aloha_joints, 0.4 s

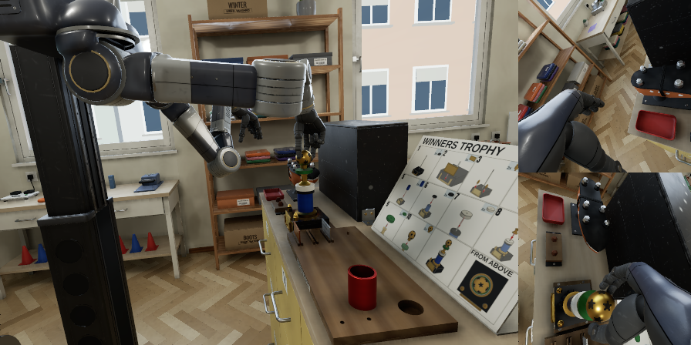R joints 6 83 -78 73 74 -77 14, 505 76 225, -16 -19 -97, 60 76 -25, 54, tips 15 12 124, 24 81 125, 6 81 125, -10 40 66, -22 39 60. L joints 8 40 34 123 -24 -116 -17, 375 429 261, 0 0 -100, -72 -69 0, 96, tips 15 12 123, 21 -106 124, 4 -106 125, -13 -107 122, -28 -104 102. Torso joints 709. Base. Camera 287 -770 361, 9 98 -20, 99 -11 -7
[0.140, 0.691, 0.585, 2.144, -0.418, -2.020, -0.294, 1.00, 0.015, 0.012, 0.123, 0.021, -0.106, 0.124, 0.004, -0.106, 0.125, -0.013, -0.107, 0.122, -0.028, -0.104, 0.102, 0.099, 1.442, -1.357, 1.276, 1.290, -1.348, 0.245, 0.56, 0.015, 0.012, 0.124, 0.024, 0.081, 0.125, 0.006, 0.081, 0.125, -0.010, 0.040, 0.066, -0.022, 0.039, 0.060, 0.709, 0.000, 0.000, 0.000]

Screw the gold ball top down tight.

[0.139, 0.688, 0.587, 2.146, -0.416, -2.019, -0.294, 1.00, 0.015, 0.012, 0.123, 0.021, -0.106, 0.124, 0.004, -0.106, 0.125, -0.013, -0.107, 0.122, -0.028, -0.104, 0.102, -0.057, 1.470, -1.318, 0.979, 1.540, -1.522, -0.785, 0.56, 0.015, 0.013, 0.124, 0.024, 0.081, 0.125, 0.006, 0.081, 0.125, -0.010, 0.040, 0.066, -0.021, 0.039, 0.059, 0.710, 0.000, 0.000, 0.000]
